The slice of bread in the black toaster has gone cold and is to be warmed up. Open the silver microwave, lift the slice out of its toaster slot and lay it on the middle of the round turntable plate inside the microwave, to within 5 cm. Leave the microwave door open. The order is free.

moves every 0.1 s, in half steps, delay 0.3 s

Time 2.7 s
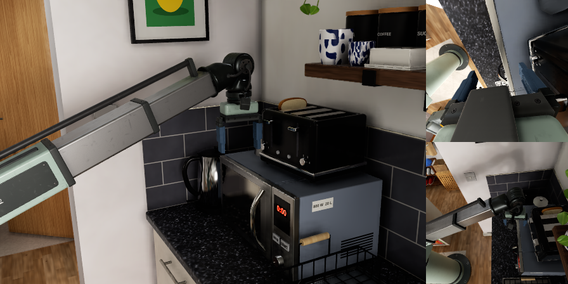C514 R516577529500600500595500531094e496528516

hold
R498502497502504499500
R495502491505510496500
R492504483509518495500
R489506476512524493500
R488508469515528491500
R487506467516530488500
R489506466516532488500
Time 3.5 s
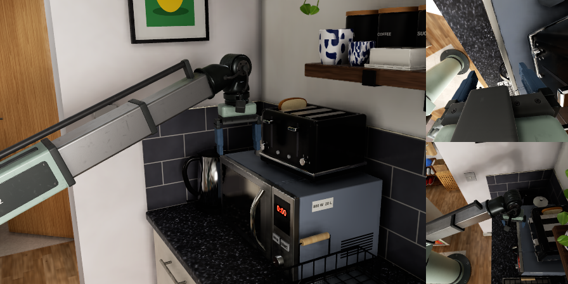C514 R515578526503600504598496522094e494528513

R487508464517534489500
R489508466517534489500
R489510466517534489500
R490512467517534489500
R493512468517532489500
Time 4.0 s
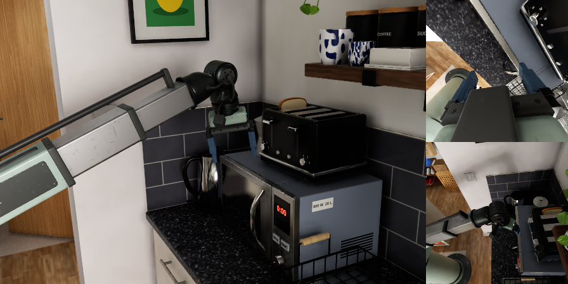C514 R512580517516597517599486492094e483532498

R491514469517532489500
R491516469518534491500
R492518473518532491500
R495520474518532491500
R496524475517532492500
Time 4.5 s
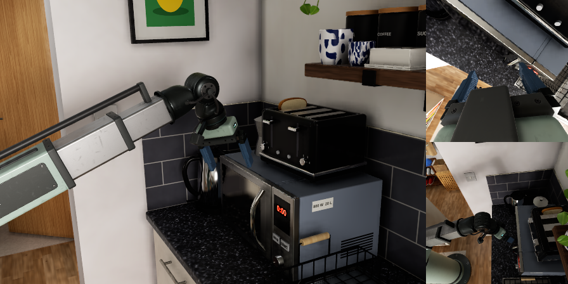C514 R509583509531592525589481459094e472538485

R496528478517532492500
R495532481519532492500
R496534482521532491500
R498538484521532491500
R499542488521532494500
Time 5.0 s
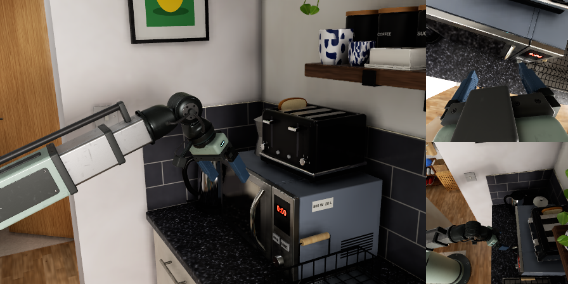C514 R508589502546584528572484432094e461547477

R499540493519528495500
R500538497516524495500
R500532497515520496500
R502524499510514497500
R502514499506508498500
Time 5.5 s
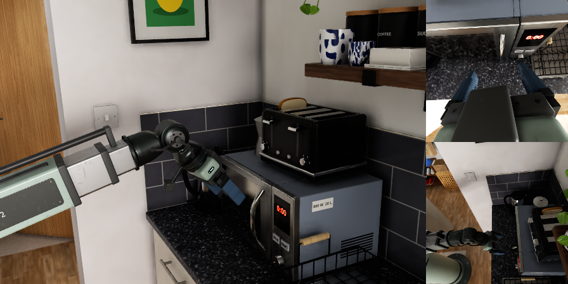C514 R508599499558576528549495413094e453561472

hold
hold
R500500500498500501460
R508510501498500507460
R518522504496500511460
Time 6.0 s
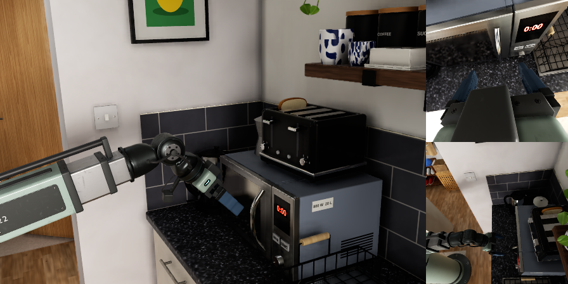C514 R508604499562573528541500409094e450567472

R531536507494500518500
R536546510490502523460
R541554511490502523466
R540556512492500519500
R534554511494500512500
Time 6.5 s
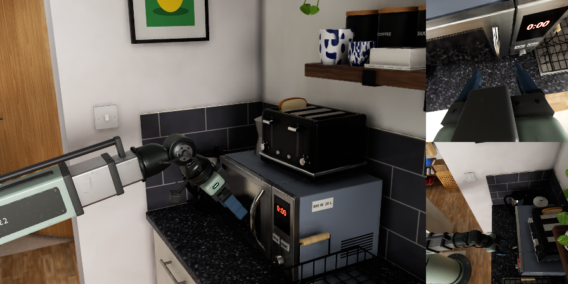C514 R512609500555580525541501409071e456568474

R529552511496500508500
R521538507
R515526506
R508512504
hold
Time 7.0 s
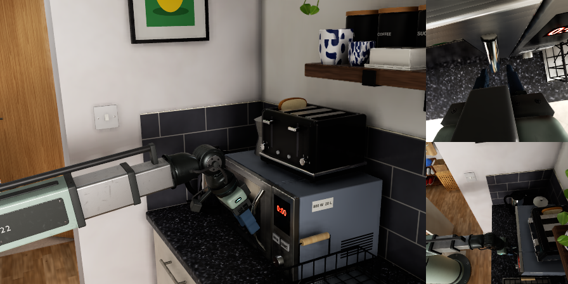C514 R521623503544587520540500408042e472575481

hold
R500500500500500500460
R500502500500500500460
R500502500500500500460
hold
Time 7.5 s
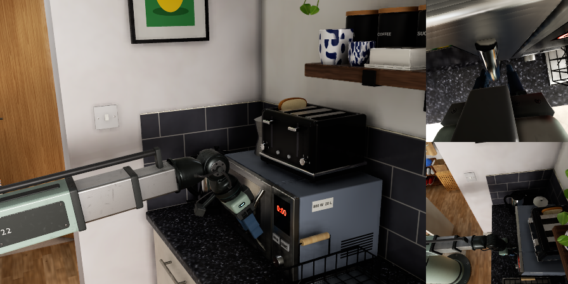C514 R523626503544587520540500408042e475578482

hold
R500500500500500500465
hold
hold
hold
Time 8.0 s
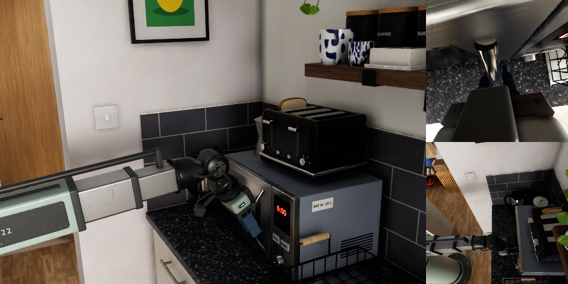C514 R523626503544587520540500408022e475578482

hold
R488500501500506500500
R479500499500512500500
R469500496498516501500
R462500497498518501500
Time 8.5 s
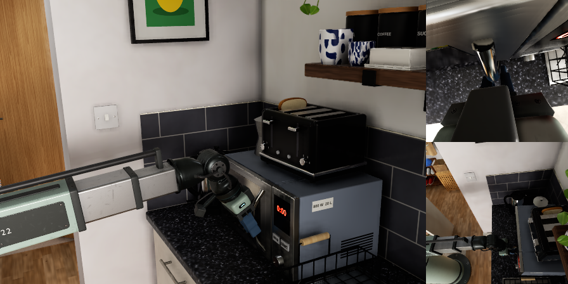C514 R523626503545587519540500408018e475578481

R451500495500524503500
R438500495500530503500
R428500498500536503500
R420500502500538503500
R412500508500538503500
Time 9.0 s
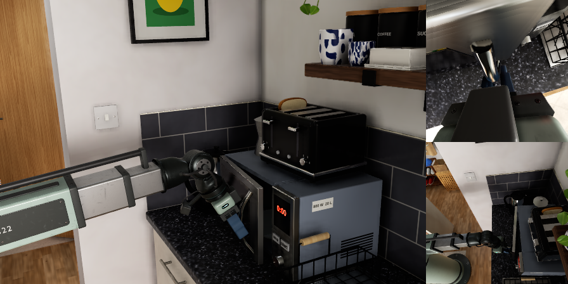C514 R513626501546588511523500403018e466578483

R407502514500538503500
R402502523501536504500
R392502534501534504500
R394502542501528504500
R398502552501524504500
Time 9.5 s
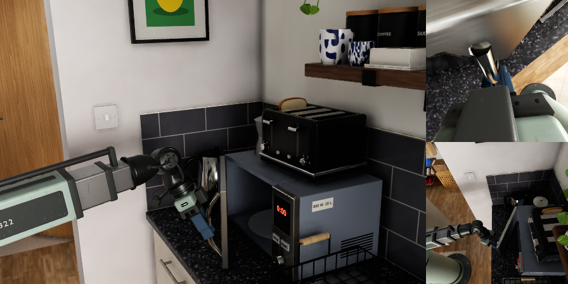C514 R494626500546589496492500400018e447578489

R403502561504520505500
R406502568504516505500
R414502575502512506500
R420502583501510504500
R426502591502508503500
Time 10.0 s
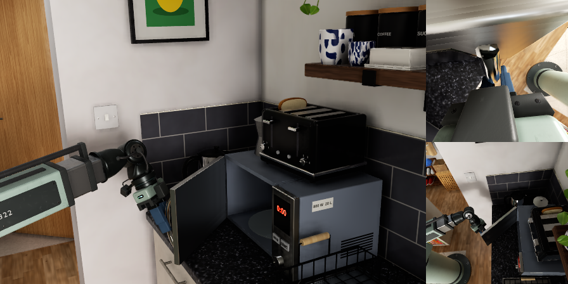C514 R464626512541590484463500407018e425578502

R437502592502506503500
R449502588504502505500
R460502579502502503500
R476502560
R484502545501500502500
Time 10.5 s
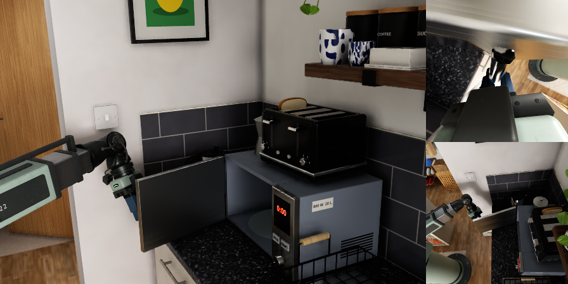C514 R444626532536591481454500411018e411577520

R496502524
hold
hold
R504502502501498502514
hold
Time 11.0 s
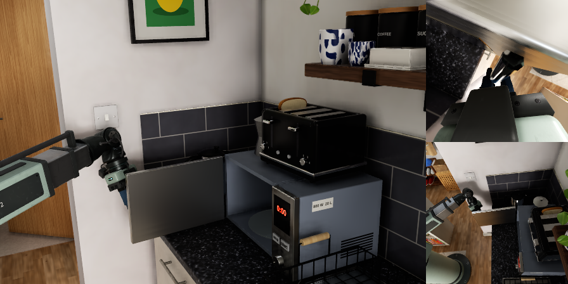C514 R438626543535592481453500412017e406576533

hold
hold
hold
hold
hold
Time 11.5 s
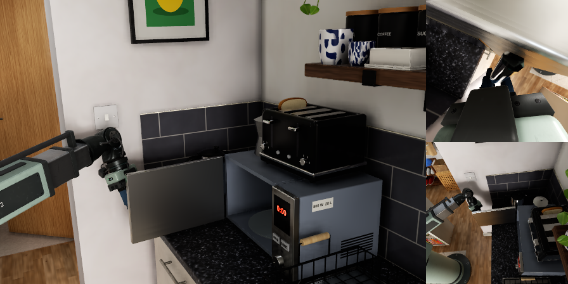C514 R438626543534592482453500412017e406576532

hold
R501502502500500500500
hold
R498498501
R489482506500496500500
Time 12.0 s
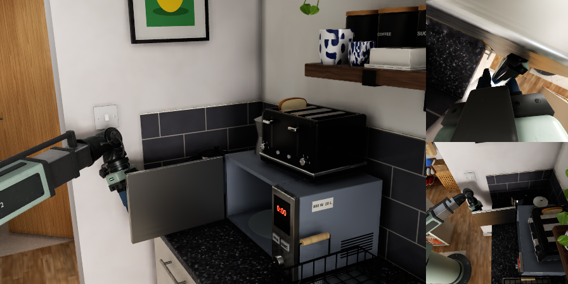C514 R439626544534592482454500411031e407576532

R482464509500490500500
R477444513500486500500
R477428513499484498500
R486412511498482497500
R498398504495482496500
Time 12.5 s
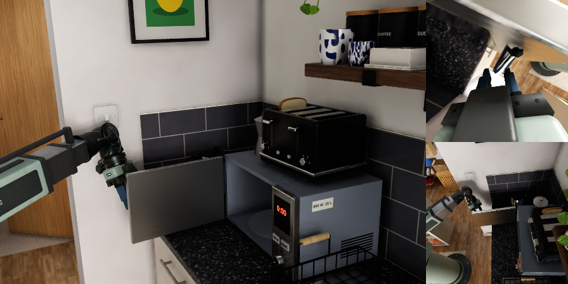C514 R436621545535592484458500409031e405573533

R513390497488480497500
R527392492482480499500
R550410489477482506500
R573428486471484512500
R591452487473486514500
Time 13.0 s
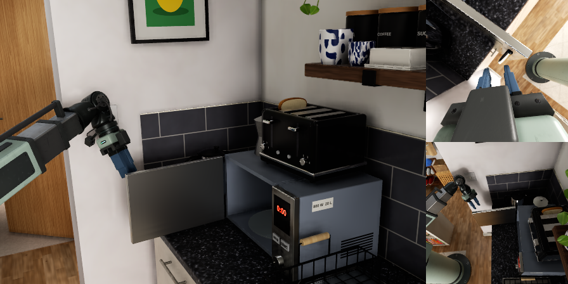C514 R435596547540590485474495404031e401554534

R603464488477488513500
R607468490486488511500
R603468493493486511500
R605466492496486508500
R602464494499484508500
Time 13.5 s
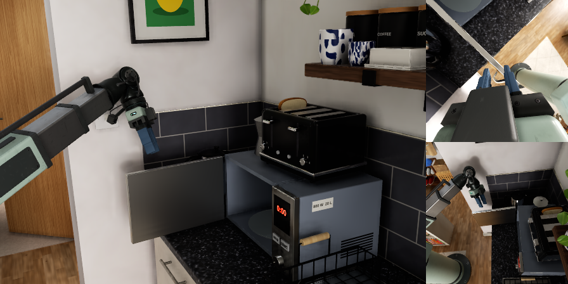C514 R456580544534589470489473405031e421539541

R600460495502484509500
R599458497503484508500
R597456498506484505500
R594452497509484505500
R593448499509484505500
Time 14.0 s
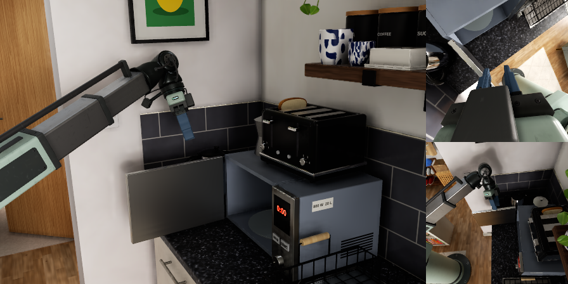C514 R484571542530592474505471404031e449528541

R594448500509482505500
R591448500509482505500
R590444498512482506500
R591440500512482506500
R590440501512484506500
